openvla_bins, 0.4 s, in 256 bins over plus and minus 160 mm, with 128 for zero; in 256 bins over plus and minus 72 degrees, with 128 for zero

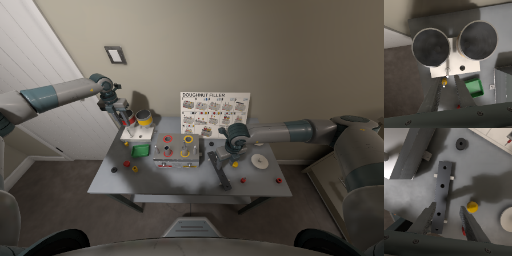R 172 193 673, 0 65 76, 95 -24 21, 62. L -398 -26 757, 0 66 75, 100 1 -1, 34. Base. Head 0 49. Camera 704, 0 -66 -75

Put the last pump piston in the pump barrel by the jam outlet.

128 128 128 128 128 128 124 127 153 156 128 128 128 67 128 128 128 128 128
